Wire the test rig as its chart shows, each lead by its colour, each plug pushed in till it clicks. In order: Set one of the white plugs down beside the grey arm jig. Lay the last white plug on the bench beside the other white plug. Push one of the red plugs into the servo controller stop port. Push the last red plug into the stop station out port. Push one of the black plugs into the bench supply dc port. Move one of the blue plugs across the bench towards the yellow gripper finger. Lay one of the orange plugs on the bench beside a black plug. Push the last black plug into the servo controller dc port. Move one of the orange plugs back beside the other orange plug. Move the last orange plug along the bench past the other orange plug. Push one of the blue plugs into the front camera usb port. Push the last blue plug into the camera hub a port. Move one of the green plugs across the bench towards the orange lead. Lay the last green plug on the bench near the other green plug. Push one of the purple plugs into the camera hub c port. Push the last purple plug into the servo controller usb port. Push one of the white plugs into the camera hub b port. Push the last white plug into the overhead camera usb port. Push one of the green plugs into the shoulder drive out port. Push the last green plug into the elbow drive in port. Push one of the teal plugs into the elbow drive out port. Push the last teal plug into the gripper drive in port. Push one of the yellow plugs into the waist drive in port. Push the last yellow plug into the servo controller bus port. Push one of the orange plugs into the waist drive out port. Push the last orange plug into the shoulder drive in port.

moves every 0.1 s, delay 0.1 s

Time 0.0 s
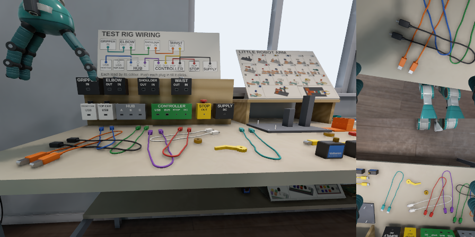C509 R529431293500600500401500483126t500425646i512574647m488574647e589409266 L425486324500600500599500516126t500575645i512426647m488426647e378440267 E491509

hold
R500497499 L500496500e499506503
R500489498501500500500e500492502 L500488500501500500500e498513508
R500482498e501485501 L500481500e499512509
R500481500e501481499 L500481500e502507509
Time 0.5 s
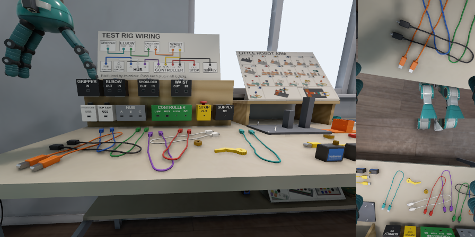C509 R529430292500600501401500483126t500425646i512574647m488574647e589410266 L425485323500600501599500516126t500575645i512426647m488426647e377445268 E491509

R500486501e500485500 L500487500e503508508
R500496503499500500500e500494502 L500497500499500500500e503513508
L499503501e502513506
Le501504502
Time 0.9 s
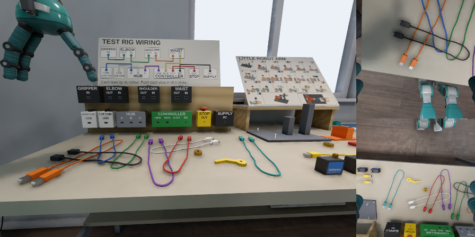C509 R529432292500600500401500483126t500425646i512574647m488574647e589411266 L425487322500600500599500516126t500575645i512426647m488426647e378456271 E491509

hold
hold
hold
L501500500
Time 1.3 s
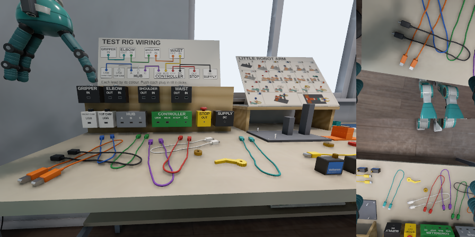C509 R529432292500600500401500483126t500425646i512574647m488574647e589411266 L425488323500600500599500516126t500575645i512426647m488426647e378457271 E491509

L503500499499500499500
L505501497499500497500
L508502496499500495500
L511503495498500494500
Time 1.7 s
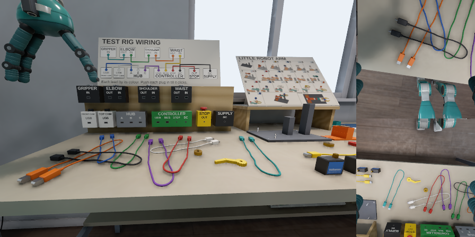C509 R529432292500600500401500483126t500425646i512574647m488574647e589411266 L426488322502600499599498516126t500575645i512426647m488426647e378458271 E491509

L514503493497500492500e498500498
L517503491496499490500e496498495
L520502489496499488500e496502496
L523501488495499487500e496503496
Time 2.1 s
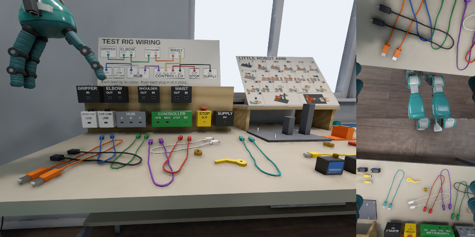C509 R529432292500600500401500483126t500425646i512574647m488574647e589411266 L434489318516599494597485517126t500575645i512426647m488426647e377458270 E491509

L525500486493498485500e496503496
L527497484492496484500e495503495
L528496482490496483500e494504494
L529491481489495481500e494505494
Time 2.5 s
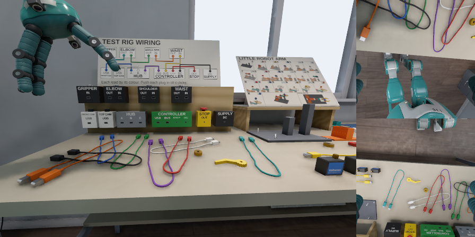C509 R529432292500600500401500483126t500425646i512574647m488574647e589411266 L446489311538591485591466524126t500575645i512426647m488426647e375459268 E491509

L530487480487494480500e494506494
L530483480485492479500e494504493
L529479481483491479500e492503490
L528474483481490479500e493503491
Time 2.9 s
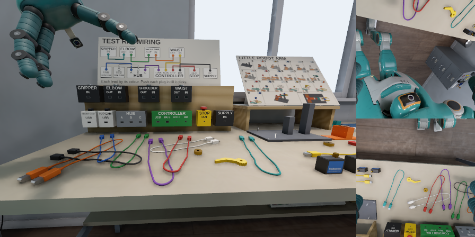C509 R529432292500600500401500483126t500425646i512574647m488574647e589411266 L460481302565571474574447542126t500575645i512426647m488426647e373461266 E491509

L526471486479489478500e493504491
L523467490476488478500e493505491
L519464494473487479500e493506491
L515463500471486480500e493504490
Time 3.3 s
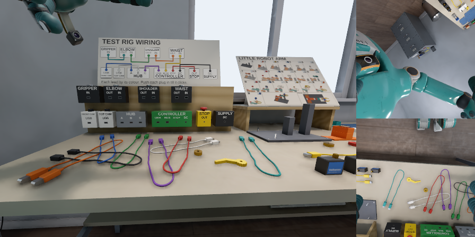C509 R529432292500600500401500483126t500425646i512574647m488574647e589411266 L472467296588536470546448572126t500575645i512426647m488426647e370462262 E491509

L510464506468485480500e493503489
L505466512466484481500e492506488
L501471519464484482500e493506489
L497475526462484483500e494502489
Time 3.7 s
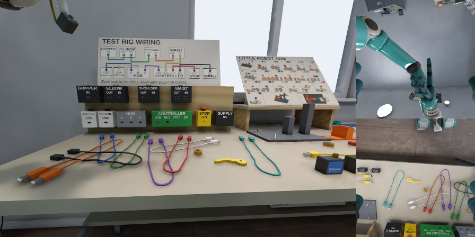C509 R529432292500600500401500483126t500425646i512574647m488574647e589410266 L476450301599497484515482597126t500575645i512426647m488426647e367464257 E491509

L493482532460484484500e494502489
L489492537459484485500e494504490
L487502540459483487500e495503491
L485510543460481490500e496497491
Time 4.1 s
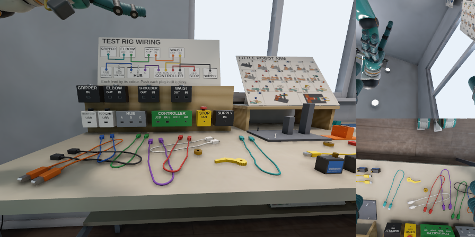C509 R529432292500600500401500483126t500425646i512574647m488574647e589411266 L473444314596476514495534594126t500575645i512426647m488426647e364465253 E491509

L484519544462480494500e497495493
L484527542464480498500e500496499
L484531538469480502500
L485530531474482507500e503491504
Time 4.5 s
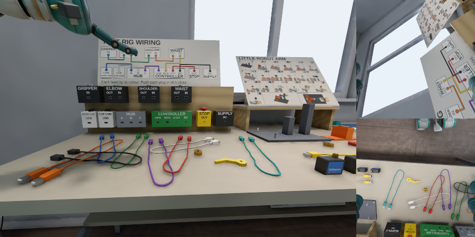C509 R529432292500600500401500483126t500425646i512574647m488574647e589410266 L465454336582490557476584549126t500575645i512426647m488426647e363463250 E491509

L486527524478485512500e504485506
Re501499500 L486527517480487516500e506486507
L487525511482490518500
L487522505484492519500
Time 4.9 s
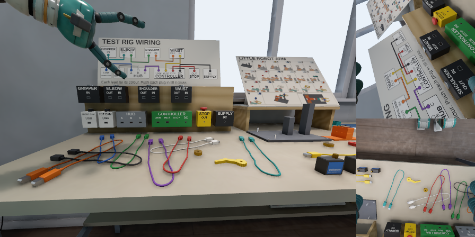C509 R529432292500600500401500483126t500425646i512574647m488574647e589411266 L459466345568521570455588517126t500575645i512426647m488426647e365459253 E491509

L487518499485495519500
L487516493484497519500
L488513487484499519500e509482507
L488510483485501519500e509480505
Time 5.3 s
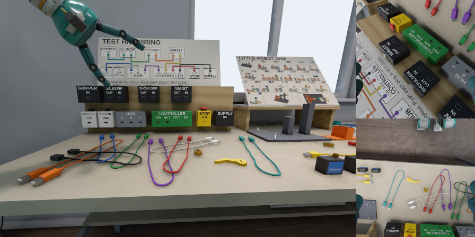C509 R529432292500600500401500483126t500425646i512574647m488574647e589411266 L453475345551555566431572493126t500575645i512426647m488426647e368452256 E491509

L488507479485503518500e508481503
L488505477485504517500e508484504
L488502475485504516500e508485504
L489499473485505514500e508486503
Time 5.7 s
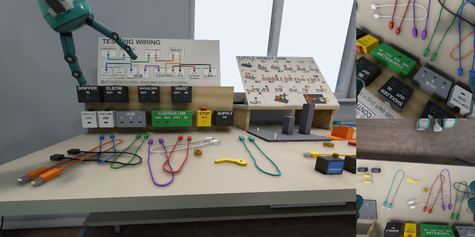C509 R529432292500600500401500483126t500425646i512574647m488574647e589411266 L446480334532582547413545482126t500575645i512426647m488426647e372445257 E491509

L489497473486506513500e507486501
L489495473487506512500e508485501
L490493474488506511500
L491492475489507510500
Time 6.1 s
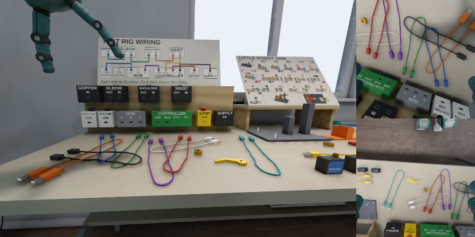C509 R529432292500600500401500483126t500425646i512574647m488574647e589411266 L441478322518595527404524483126t500575645i512426647m488426647e375438258 E491509

L491492477489506509500e506490501
L491491479490505508500e506489500
L493491482492505507500e505490499
L494493484493505506500e505492500
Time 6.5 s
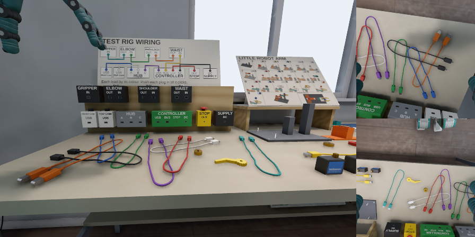C509 R529432292500600500401500483126t500425646i512574647m488574647e589411266 L437474311508599511401509489126t500575645i512426647m488426647e377434257 E491509

L495493486493504505500e504494500
L496494489495503504500
L496495492496502503500
L498497495
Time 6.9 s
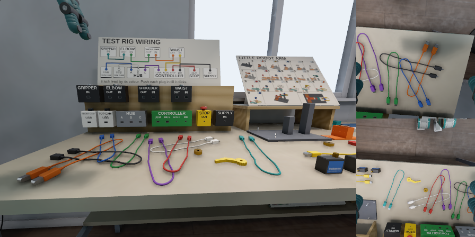C509 R529432292500600500401500483126t500425646i512574647m488574647e589411266 L434471305501600502400501494126t500575645i512426647m488426647e378431257 E491509

L499499498499501501500
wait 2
L500500500
hold
R499500499500499501500
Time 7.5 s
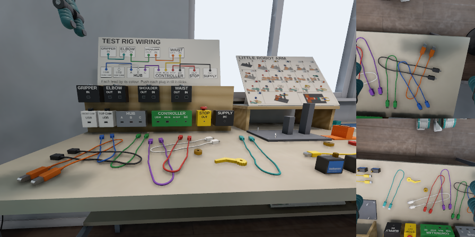C509 R529432292500600500401500483126t500425646i512574647m488574647e589411266 L434470304500600500400500496126t500575645i512426647m488426647e379430257 E491509

R498500498500497503500
R497500497500495504500e505499495
R496500496500493505500
R495500495500491507500e507500493
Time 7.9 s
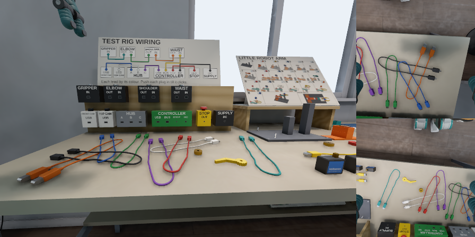C509 R528432291495600500403496478126t500425646i512574647m488574647e590411265 L434471304500600500400500495126t500575645i512426647m488426647e379431257 E491509

R493500495500490509500e509500491
R492499493501489511500e510500490
R491499492501487512500e512502489
R490498492502485514500e513503489
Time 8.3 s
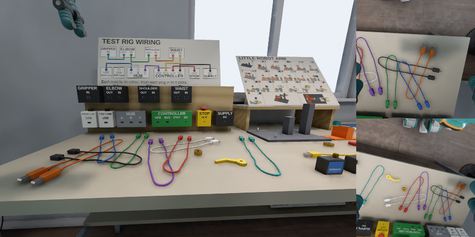C509 R524432288481598499409482462126t500425646i512574647m488574647e594411261 L434471304500600500400500495126t500575645i512426647m488426647e379430257 E491509

R488495491503484516500e514504489
R487493490503484517500e515505488
R487492490505483519500e516506488
R486490490506483521500e518509488
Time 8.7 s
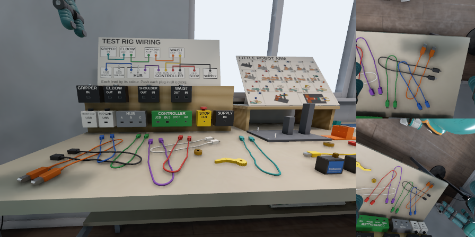C509 R518429284458591496428464441126t500425646i512574647m488574647e599412256 L434471304500600500400500495126t500575645i512426647m488426647e379430257 E491509

R486487490507483523500e519511489
R486483491509483526500e520512489
R487479491511485527500e520514490
R489476493512487528500e519516492
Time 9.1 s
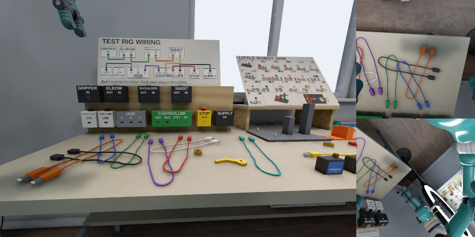C509 R511422280430571492462453421126t500425646i512574647m488574647e607417251 L434471304500600500400500495126t500575645i512426647m488426647e379431257 E491509

R491473495513488530500e519518494
R493471497515490531500e519519496
R496470500515494531500e518521498
R499469504515497531500e516522501
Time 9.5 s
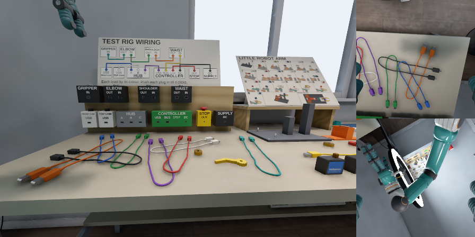C509 R507409277407535490496462408126t500425646i512574647m488574647e616424248 L434471304500600500400500495126t500575645i512426647m488426647e379431257 E491509

R502470508514501530500e515522504
R504473513513505528500e514523507
R505476517512508526500e511522510
R506479523509511524500e509521512
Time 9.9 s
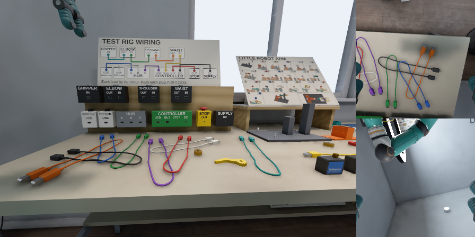C509 R508395282400493496505483402126t500425646i512574647m488574647e622434250 L434471304500600500400500495126t500575645i512426647m488426647e379430257 E491509

R508482530504515521500e507519513
R510486537497517518500e504516514
R511491542492518514500e502513514
R511499546488519509500
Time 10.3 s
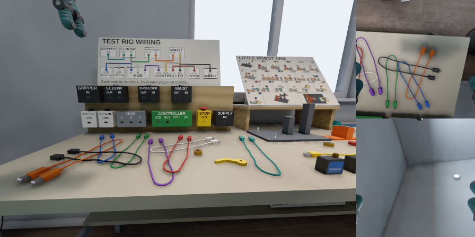C509 R512387297408464518487484402126t500425646i512574647m488574647e625441255 L434471304500600500400500495126t500575645i512426647m488426647e379430257 E491509

R509509546485519505500
R505520543483517500500 Le500500500
R500531539482516495500e496507518
R496543535479514490500e494504517
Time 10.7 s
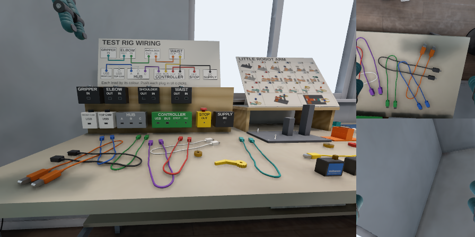C509 R516393317419467549464462415126t500425646i512574647m488574647e625445261 L434472304500600500400500496126t500575645i512426647m488426647e379430257 E491509

R494549532476512487500e492500519
R492555529473509487500e489499523
R491554524471507488500e486498526
R490555518469506487500e483497529
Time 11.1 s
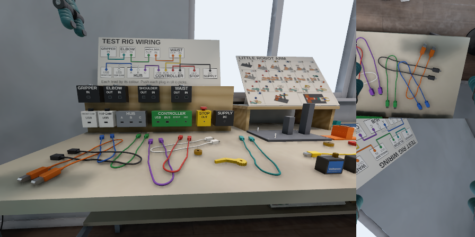C509 R514412330425498566445445437126t500425646i512574647m488574647e621446270 L434470304500600500400500495126t500575645i512426647m488426647e379430257 E491509

R489555510469504486500e481498530
R490553503470503486500e480496527
R491551496472503484500e479494525
R494546489475502483500e477493523
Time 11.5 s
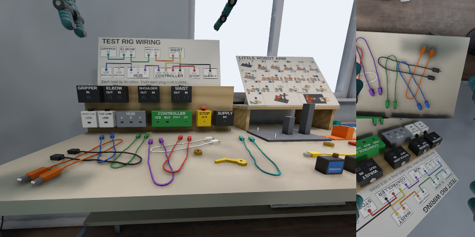C509 R509441334435548559428436473126t500425646i512574647m488574647e614445282 L434471304500600500400500495126t500575645i512426647m488426647e379431257 E491509

R496542484477500482500e476494522
R499536480479499481500e476493520
R502531479481499481500e478491516
R505526479483499481500e480491513
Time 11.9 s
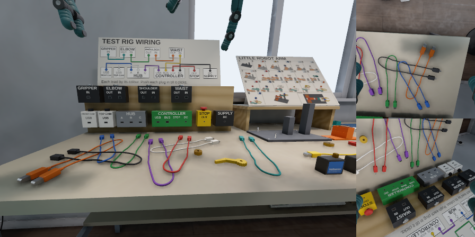C509 R508459326453580536412453492126t500425646i512574647m488574647e604442291 L434471304500600500400500495126t500575645i512426647m488426647e379430257 E491509

R506520479485498482500e480492512
R507515480487498483500e481493511
R507511482489498485500e482493509
R507508484490498486500e484493507
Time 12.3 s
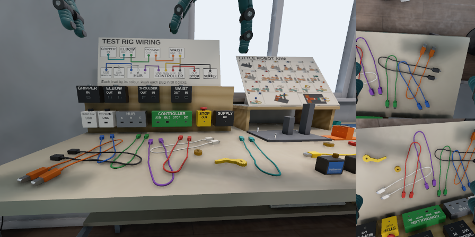C509 R511468316476596516403476497126t500425646i512574647m488574647e595438296 L434471304500600500400500495126t500575645i512426647m488426647e379431257 E491509

R508506486492498487500e486493505
R507504488493499489500
R506502490494499491500
R504501493496498493500
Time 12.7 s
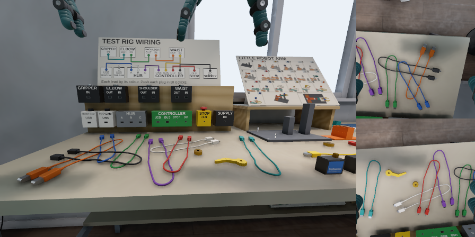C509 R515471310493600504400494497126t500425646i512574647m488574647e590435299 L434471304500600500400500495126t500575645i512426647m488426647e379430257 E491509

R503500495498499495500
R502500497499500497500
R501500499499500499500
hold
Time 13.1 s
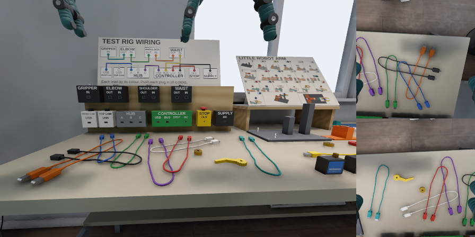C509 R516471308500600500400500496126t500425646i512574647m488574647e587435300 L434471304500600500400500495126t500575645i512426647m488426647e379430257 E491509

hold
R503507504501506500500t500507500i500494500m500493500 L509507504t500493500i500507500m500507500
R507515508501513500500t500512500i500488500m500488500 L519514508500501500500t500488500i500512500m500512500
R512522514502520500500t500511500i500489500m500489500 L529522513500503500500t500488500i500512500m500512500
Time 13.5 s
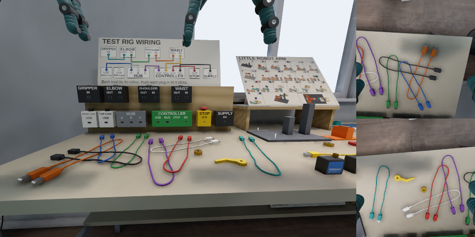C509 R517472309500600501400500499126t500426646i512573647m488572647e588435300 L435472305500600500400500495126t500574646i512428647m488428647e379431259 E491509

R515527517502525500500t500509499i500489499m500490499 L536527516500503500500t500491500i500511500m500511500e521502526
R516530518502527500500t500507500i500489500m500489500 L539530518500503500500t500493500i500511500m500511500e525503528
R515531518503528500500t500506500i500489500m500489500 L539529518500503499500t500495500i500511500m500511500
R515531518503528499500t500506500i500488500m500488500e512508496 L539530518500503499500t500495500i500511500m500511500
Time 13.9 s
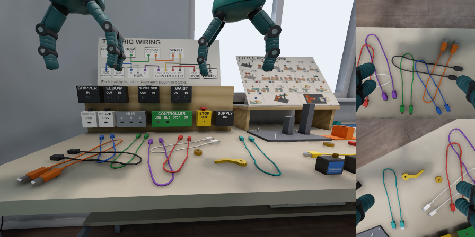C509 R524485317501600503408500539098t500441646i512556647m488556647e593439298 L452485313500600500400500500097t500559646i512445647m488445647e389432270 E491509

R515530518503528499500t500506500i500489500m500489500 L539530517500503499500t500494500i500511500m500511500
R515530518503528499500t500507500i500489500m500489500 L539530517500503500500t500492500i500511500m500511500
R515531518502528498500t500508500i500488500m500488500 L540530518501503500500t500491500i500511500m500511500
R515530519502528498500t500509500i500488500m500488500 L540530518501503499500t500491500i500512500m500512500e536514522
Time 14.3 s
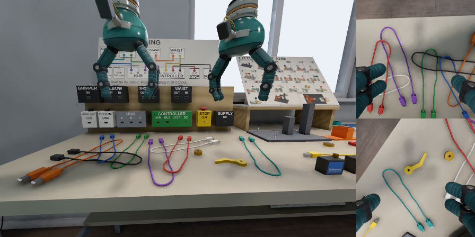C509 R530499325505600506433499575078t500448646i512543647m488543647e597444297 L470498320500600499400500505077t500552646i512457647m488457647e403437283 E491509

R514528517502526498500t500509500i500488500m500488500 L537528516500503499500t500491500i500512500m500512500e534514518
R511523514502521499500t500509500i500488500m500488500 L529523513t500491500i500512500m500512500e529513514
R508516510502515499500t500509500i500488500m500488500 L520516509501502500500t500491500i500513500m500513500e520510509
R504508504501508499500t500511500i500488500m500488500 L510508505t500489500i500512500m500512500e511503504
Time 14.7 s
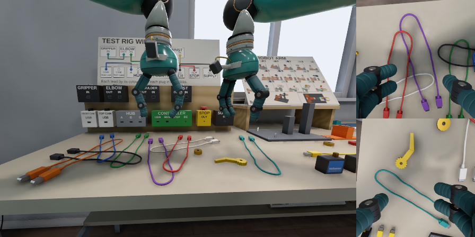C509 R536510332509599505464499593053t500459646i512529647m488529647e598448298 L484509327500600499400500509053t500541646i512471647m488471647e418443291 E491509

Rt500512500i500494500m500494500 Lt500488500i500506500m500506500e504499501
Rt500512500i500495500m500495500 L500500500t500487499i500505499m500505499
Rt500513500 Lt500487499
Rt500504499i500495499m500495499 Lt500493498i500508498m500508498
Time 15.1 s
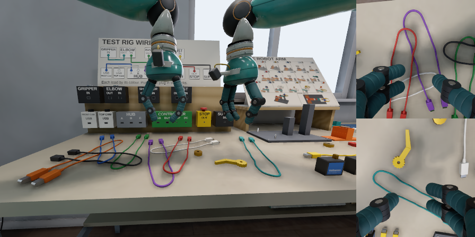C509 R537512332510599505468498595031t500472646i512520647m488520647e598449299 L486511327500600500400500510030t500527646i512480647m488480647e421445292 E491509

Rt500512495i500489496m500489496 Lt500497500i500501500m500501500
Rt500504499i500498499m500498499 Lt500495498i500504499m500504499 B501500501
Rt500512497i500494498m500494498 Lt500498501i500498501m500498501 B508497506
R500500501t500498502i500506502m500506502 Lt500495498i500503499m500503499 B522491515
